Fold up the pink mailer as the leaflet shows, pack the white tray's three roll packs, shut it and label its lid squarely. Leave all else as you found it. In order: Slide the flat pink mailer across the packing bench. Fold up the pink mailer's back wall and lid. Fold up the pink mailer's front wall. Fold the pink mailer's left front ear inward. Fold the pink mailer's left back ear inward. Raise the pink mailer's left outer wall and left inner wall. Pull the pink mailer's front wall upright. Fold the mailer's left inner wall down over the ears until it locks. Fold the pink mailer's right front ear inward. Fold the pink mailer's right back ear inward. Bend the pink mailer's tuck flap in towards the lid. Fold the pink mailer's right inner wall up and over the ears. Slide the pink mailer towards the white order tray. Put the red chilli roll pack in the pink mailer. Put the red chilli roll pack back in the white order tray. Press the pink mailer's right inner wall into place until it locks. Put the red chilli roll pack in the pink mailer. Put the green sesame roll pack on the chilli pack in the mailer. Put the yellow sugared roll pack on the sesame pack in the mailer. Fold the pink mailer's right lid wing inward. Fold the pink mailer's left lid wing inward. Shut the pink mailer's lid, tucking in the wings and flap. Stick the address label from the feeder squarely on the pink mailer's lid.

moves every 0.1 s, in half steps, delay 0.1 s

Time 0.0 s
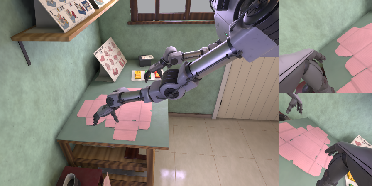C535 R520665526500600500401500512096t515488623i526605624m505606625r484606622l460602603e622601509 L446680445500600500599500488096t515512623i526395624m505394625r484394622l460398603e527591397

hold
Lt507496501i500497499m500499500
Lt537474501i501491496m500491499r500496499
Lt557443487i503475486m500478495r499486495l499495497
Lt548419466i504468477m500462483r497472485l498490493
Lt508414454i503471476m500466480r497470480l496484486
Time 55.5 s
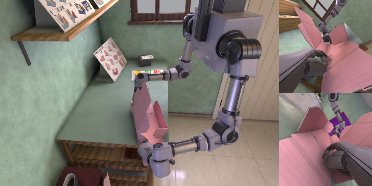C535 R487711496470589467525474407000t533578594i527611621m505540564r489538558l473536554e571658542 L500709409471590534526541413000t532422595i526391622m505460564r489462558l473464554e588653393

L522506581508488519500
L500510578515484514500
L480514572519480510500i500499500
L463514563519474508500
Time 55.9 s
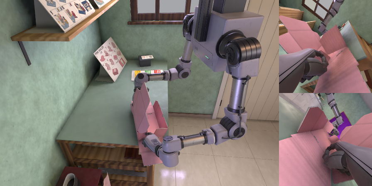C535 R487711496469589467525474407000t533578594i527611621m505540564r489538558l473536554e571658542 L502710424457583537528551418000t532422595i526391621m505460564r489462558l473464554e601656403

L463512548515474506500i500499500
L477506526510484503500
L495502508i500499500
hold
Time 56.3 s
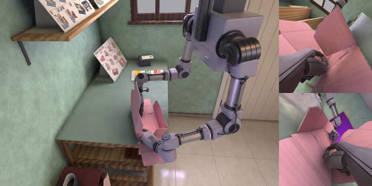C535 R487711496469589467525474407000t533578594i527611621m505540564r489538558l473536554e571658542 L496711432449578538537559428000t532422595i526390621m505460564r489462558l473464554e600658412

hold
hold
Li500499499
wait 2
Li500501500
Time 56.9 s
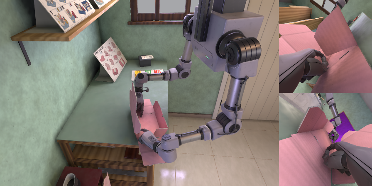C535 R487711496469589467525474407000t533578594i527611621m505540564r489538558l473536554e571658542 L496711432449577538537559428000t532422595i527389621m505460564r489462558l473464554e600658412

Li500501500
hold
L511498493496506500500i500501501
L529494475490518497500
L541492454485526494500
L539488438479526490500
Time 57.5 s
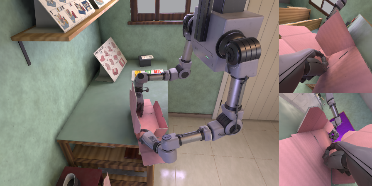C535 R487711497469589467525474407000t533578594i527611621m505540564r489538558l473536554e571658542 L498710430451579538533557425000t532422595i526390621m505460564r489462558l473464554e601657409

L524488424481522488500
L508488406490522485500
L505488394498520482500i500499500
L516482389500520478500
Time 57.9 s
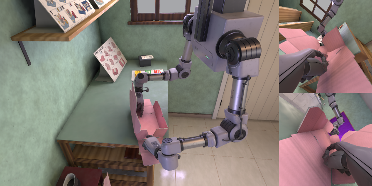C535 R487711497469589467525474407000t533578594i527611621m505540564r489538558l473536554e571658542 L504708414464586535523545414000t532422595i526390622m505460564r489462558l473464554e598654396

L535484393502520478500
L549486397506520481500
L556490403508518483500
L564494404510518485500
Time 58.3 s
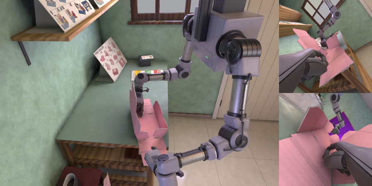C535 R487711496469589467525474407000t533578594i527611621m505540564r489538558l473536554e571658542 L509705395480590540518543412000t532422595i526389622m505460564r489462558l473464554e590647379

L556498425507514489500
L532502461
L511504491500502496500
hold
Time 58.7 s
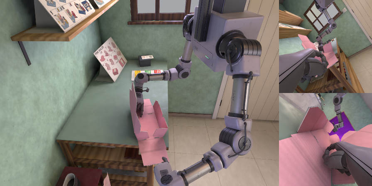C535 R487711496469589467525474407000t533578594i527611621m505540564r489538558l473536554e571657542 L521704376492588546513547413000t532422595i526389622m505460564r489462558l473464554e586641371

L502502504
Lt500502502i500501500
Lt500514514i500502501m500502511r500500501
Lt495537528i500503502m500492538r500500502l500500501
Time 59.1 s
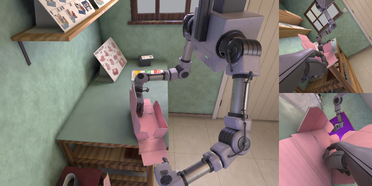C535 R487711496469589467525474407000t533578594i527611621m505540564r489538558l473536554e571658542 L521704377493588546513547412000t532422595i526390622m505460564r489462558l473464554e586641371

Lt488572527i500503502m500464555r500499504l500499503
Lt486570515i500503502m500441546r500499505l500499504
Lt488549501m500449521r500499504l500499504
Lt493524496m500471504r500498504
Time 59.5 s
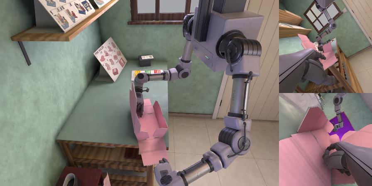C535 R487711496469589467525474407000t533578594i527611621m505540564r489538558l473536554e571658542 L521704377493588546513547412062t522488627i526393624m505427622r489462563l473463557e586641371

Lt497511497m500485499
Lr500499501
hold
L500494516504494500500m500499500
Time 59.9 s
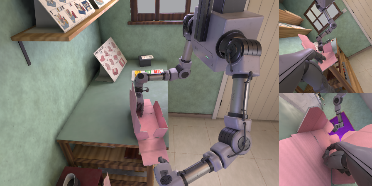C535 R487711496469589467525474407000t533578594i527611621m505540564r489538558l473536554e571658542 L521704377493588546513547412096t515512623i526395625m505395625r489460566l473463559e586641371

L493476544508482503500
L491462567512472505500
L490456579515466508500
L489454581515464508500
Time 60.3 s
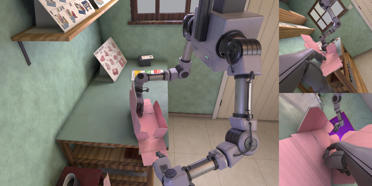C535 R487711496470589467525474407000t533578594i527611621m505540564r489538558l473536554e571658542 L519700384487586549521550416096t515513623i526395625m505394625r489460566l473463559e595641370

L487454581515466508500
L485454581515466508500
L483454583517464508500
L474458580515468508500
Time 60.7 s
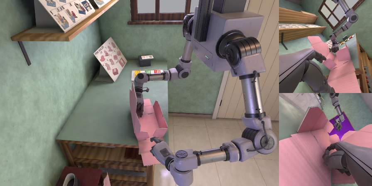C535 R487711496470589467525474407000t533578594i527611621m505540564r489538558l473536554e571658542 L515691398472581551536558427096t515513623i526395625m505394625r489460566l473463559e611641372

L454464574512474505500
L444472556508482505500
L455484527
L470494503
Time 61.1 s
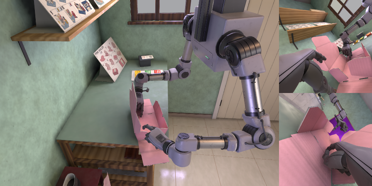C535 R487711497469589467525474407000t533578594i527611621m505540564r489538558l473536554e571658542 L506682415458575551547566442096t515513623i526395625m505394625r489460566l473463559e614647382

L474498495
L494504485500502500500
L534514463498508498500
L563528440494516495500
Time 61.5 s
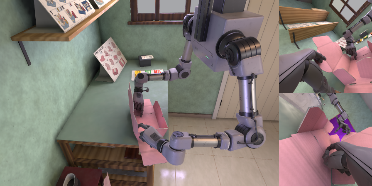C535 R487711497469589467525474407000t533578594i527612621m505540564r489538558l473536554e571658542 L500681414457574551547567442096t515513623i526395625m505394625r489460566l473463559e609648384

L562536430490526495500
L548542429490532495500
L540544428488536495500
L538544428488536495500
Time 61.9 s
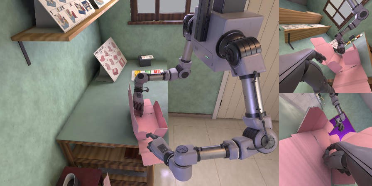C535 R487711497469589467525474407000t533578594i527611621m505540564r489538558l473536554e571658542 L512688400468579553539562432096t515513623i526395625m505394625r489460566l473463559e610641372

L536544427487536493500
L536544429487536493500
L533546431487536493500
L530538445490530495500
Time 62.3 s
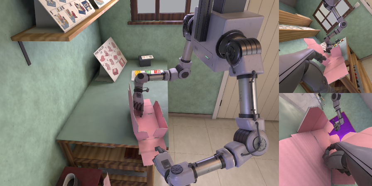C535 R487711497469589467525474407000t533578594i527611621m505540564r489538558l473536554e571658542 L520697385484584552522554419096t515513623i526395625m505394625r489460566l473463559e598640369

L517522470494518495500
hold
hold
hold
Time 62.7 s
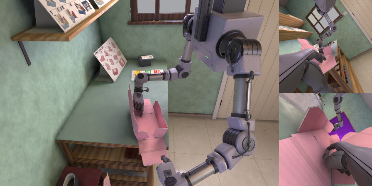C535 R487711497469589467525474407000t533578594i527611621m505540564r489538558l473536554e571658542 L524702377493586550512551415096t515513623i526395625m505394625r489460566l473463559e589640369

L505540492492500499500
L503578486486500499500
L501588510488500499500
L496572536
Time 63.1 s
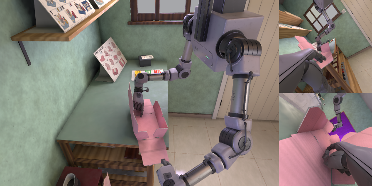C535 R487711497469589467525474407000t533578594i527611621m505540564r489538558l473536554e571658542 L524709375493589546512546412096t515513623i526395625m505394625r489460566l473463559e585641372

L498538538498500500500
Ri497468505 L500502522504500500500
L501472512512500501500m500497500
Ri497469505 L500458516520500502500m500495500
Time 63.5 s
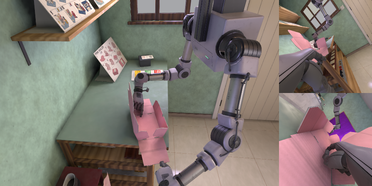C535 R487711497469589467525474407000t533578594i526610621m505540564r489538558l473536554e571657542 L523718380493589545512545412096t515513623i526397625m505397626r489460566l473463559e581644377

L499448528530500503500i500496498m500494499
L498442538534500504500t500498500i500498499m500497499
L495448544532500503500t500496501i500501500m500499499
Ri497470506 L497456544524500503500t500490503i500503501m500503500r500500498l500500499
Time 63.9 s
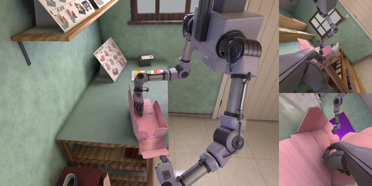C535 R487711497470589467525474407000t533578594i526610621m505540564r489538558l473536554e571657542 L523707385491579560511561422096t515512623i526398625m505397626r489460566l473463559e583643374

L497460544522500502500t499500500i500497499m500498500r500501500l500500501
Ri497470506 L497462544520500502500t500499500i500496499m500501500r500500501l500500501
L497464546516502504500t500501500i500498499r500500501
L497464550512500503500t500494502m500503500r500500499l500500499
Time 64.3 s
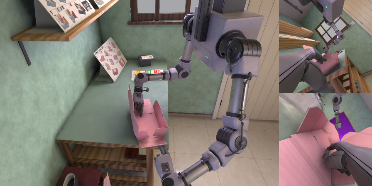C535 R487711497470589467525474407000t533578594i527611621m505540564r489538558l473536554e571657542 L521698393490568572510573432093t515508624i525400626m505399626r489460566l473463560e586644375

Ri497470505 L497466552510500501500t500488502i500503501m500505500r500500497l500500497
L496466556510500499500t500483502i500506502m500508500r500500497
L493462570t501475501i499512503m500513500r500500497l500500497
L491462582502500500500t501476499i499513502m500513500r500500497l500500498
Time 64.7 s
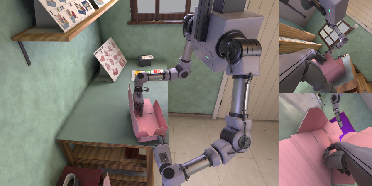C535 R487711497470589467525474407000t533578594i526611621m505540564r489538558l473536554e571657542 L520690404489563577509578438077t515496626i525402627m505405625r489460564l473463557e592646377

Ri497470505 L491464588498500500500t501479497i499511500m500511499r500500497l500500498
L492472578494500499500t501481494i499512498m500512498r500500497l500500498
L499490528t499516499i500498497m500499501r500500505l500500504
L506506481500500500500t499526501i501492496m500492501
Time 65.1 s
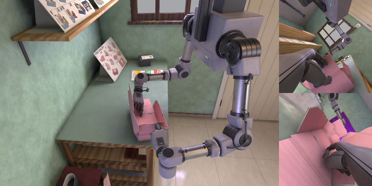C535 R487711497470589467525474407000t533578594i526610621m505540564r489538558l473536554e571657542 L518683420490564576509577437032t516467624i523420628m505421624r489460560l473463555e597650384

L509514451t499527501i501486497m500488501
L510514447504500500500t499515500i501489499m500490500
L509520449502500500500i500495501m500492500r500500501
Ri497470505 L509526451i500500501m500494499
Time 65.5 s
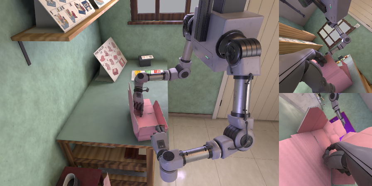C535 R487711497469589467525474407000t533578594i527611621m505540564r489538558l473536554e571657542 L519684413489563577509577437070t515495625i525408624m505411626r489460566l473463559e596648380

L509528455498500500500m500498500
L508528459496500500500m500499500
L507518473
Lm500501500
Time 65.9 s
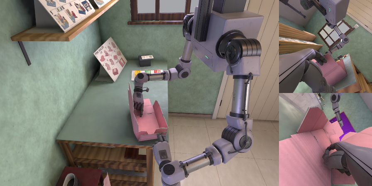C535 R487711497469589467525474407000t533578594i526610621m505540564r489538558l473536554e571657542 L520690404489564576509577437076t515498625i525408625m505406625r489460566l473463559e592646377

L504502500m500502500
hold
Ri497471505
hold
L502502500
hold
L502500500
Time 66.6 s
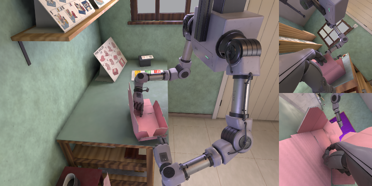C535 R487711497470589467525474407000t533578594i526611621m505540564r489538558l473536554e571657542 L520691402489564576509577436075t515498625i525408625m505408625r489460566l473463559e591645376

hold
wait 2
R504506504
R502486500
R500482500
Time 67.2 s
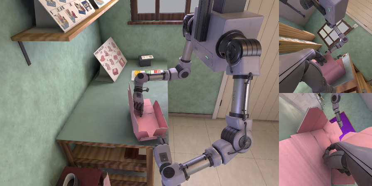C535 R487711497470590468525475407000t533578594i526609622m505540564r489538558l473536554e571658542 L520691402489564576509577436074t515498625i525408625m505409625r489460566l473463559e591645376

R502486504510502503500i498479502
R519470510503508492500i499488500
R539450514496518481500i500497500
R546446517493524475500i502515499
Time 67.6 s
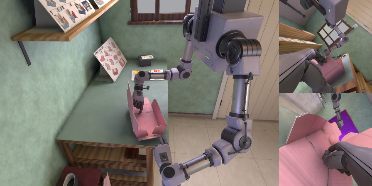C535 R488706497470591472523478405000t533577595i524583626m505540564r489538558l473536554e574658541 L520690402489564576509577436074t515498625i525408625m505409625r489460566l473463559e591645376

R545456515489524473500i502520498
R539464512489524471500i502518497
R535470510489524471500i501511497
R532476505489524471500i501508497
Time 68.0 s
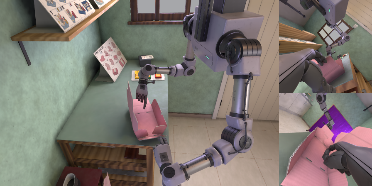C535 R498696500483594470502470405000t533578595i526602624m505540564r489538558l473536554e582656550 L520691402490564576509577436074t515498625i525408625m505409625r489460566l473463559e591645376

R530482501489524471500
R526486499489524469500
R524488499491524469500
R523490496491524471500
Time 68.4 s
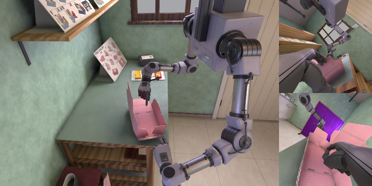C535 R504692501495594466481465408000t533578595i526609621m505540564r489538558l473536554e588654556 L520691402490564576509577436074t515498625i525408625m505409625r489460566l473463559e591645376

R523490496491522471500
R521492496491522469500
R519492496493522469500
R519494494493522469500
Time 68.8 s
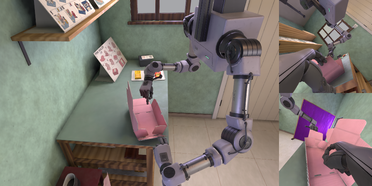C535 R510689500511590459456467417000t533578595i526610621m505540564r489538558l473536554e592653558 L521691402490564576509577436074t515498625i525408625m505409625r489460566l473463559e591645376

R521494492491524469500
R519494494491524469500
R519496494493522469500
R519496494493522469500
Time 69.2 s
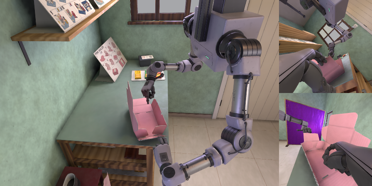C535 R514688498523584451436475427000t533578595i526610621m505540564r489538558l473536554e596652558 L520691402490564576509577436074t515498625i525408625m505409625r489460566l473463559e591645376

R519496494491522471500
R521496494491522471500
R521496494493522469500
R521496492493522469500
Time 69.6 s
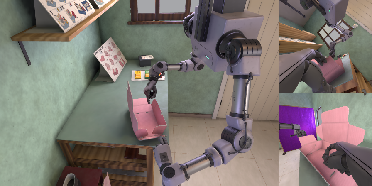C535 R518686497532575442421487440000t533578595i526610621m505540564r489538558l473536554e601651557 L520691402490564576509577436074t515498625i525408625m505409625r489460566l473463559e591645376

R519496492493522469500
R519496494491522469500
R521496494491524469500
R521498494493522469500
